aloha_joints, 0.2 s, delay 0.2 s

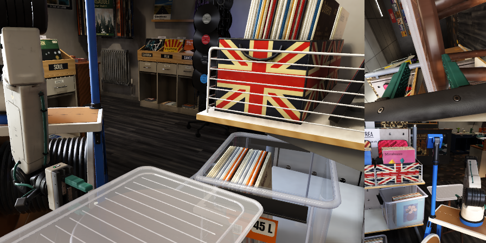R joints -21 65 134 -23 -107 83, 686 233 351, 73 68 0, 0 0 -100, 56. Camera 1333 303 726, -93 22 -28, 22 97 2
[-0.366, 1.128, 2.337, -0.407, -1.867, 1.445, 0.51]

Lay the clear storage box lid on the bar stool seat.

[-0.349, 1.124, 2.369, -0.425, -1.872, 1.427, 0.51]
